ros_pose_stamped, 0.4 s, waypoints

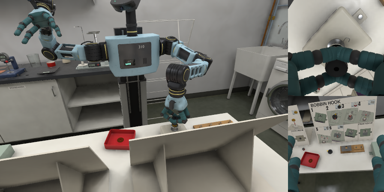R 316 -404 445, 86 1 -51, -7 -99 -14, 112, tips 19 -66 131, 19 66 131, -19 66 131, -19 -66 131. L 533 72 77, 0 0 -100, 76 65 0, 0, tips 19 3 109, 19 -3 108, -19 -4 109, -19 4 108. Base. Camera 1021 -173 485, -87 20 -46, 25 97 -4
right_pose: {position: {x: 0.3160, y: -0.4040, z: 0.4446}, orientation: {x: -0.867, y: 0.064, z: -0.492, w: 0.044}}
right_gripper: {position: 0.1117}
right_thumb: {thumb_x: 0.0186, thumb_y: -0.0658, thumb_z: 0.1312}
right_index: {index_x: 0.0186, index_y: 0.0657, index_z: 0.1312}
right_middle: {middle_x: -0.0186, middle_y: 0.0657, middle_z: 0.1312}
right_ring: {ring_x: -0.0186, ring_y: -0.0657, ring_z: 0.1312}
left_pose: {position: {x: 0.5325, y: 0.0723, z: 0.0774}, orientation: {x: -0.416, y: -0.910, z: -0.002, w: 0.001}}
left_gripper: {position: 0.0000}
left_thumb: {thumb_x: 0.0186, thumb_y: 0.0035, thumb_z: 0.1086}
left_index: {index_x: 0.0186, index_y: -0.0032, index_z: 0.1079}
left_middle: {middle_x: -0.0186, middle_y: -0.0035, middle_z: 0.1086}
left_ring: {ring_x: -0.0186, ring_y: 0.0040, ring_z: 0.1085}
base: {forward: 0.0000, left: 0.0000, turn_left: 0.000}

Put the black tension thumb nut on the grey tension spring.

right_pose: {position: {x: 0.3161, y: -0.4040, z: 0.4446}, orientation: {x: -0.867, y: 0.064, z: -0.492, w: 0.043}}
left_pose: {position: {x: 0.5327, y: 0.0719, z: 0.0760}, orientation: {x: -0.788, y: -0.616, z: -0.001, w: 0.000}}
left_thumb: {thumb_x: 0.0186, thumb_y: 0.0014, thumb_z: 0.1066}
left_index: {index_x: 0.0186, index_y: -0.0010, index_z: 0.1068}
left_middle: {middle_x: -0.0186, middle_y: 0.0002, middle_z: 0.1062}
left_ring: {ring_x: -0.0186, ring_y: 0.0007, ring_z: 0.1066}
base: {forward: -0.0001, left: 0.0000, turn_left: 0.000}
